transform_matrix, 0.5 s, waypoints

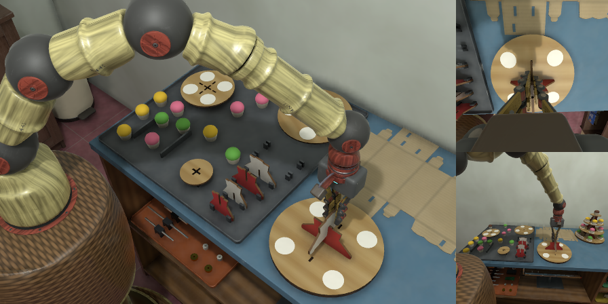R 489 -499 892, -1 0 -100, 2 -100 0, 4. Base. Camera -144 -846 1899, 45 50 -74, 68 -73 -7
matrix: 1.000 0.017 -0.007 0.489 0.017 -1.000 -0.001 -0.499 -0.007 0.001 -1.000 0.892; gripper: 0.004
base: 0.000 0.000 0.000

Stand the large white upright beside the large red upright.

matrix: 1.000 0.007 -0.006 0.489 0.007 -1.000 -0.003 -0.499 -0.006 0.003 -1.000 0.882; gripper: 0.000
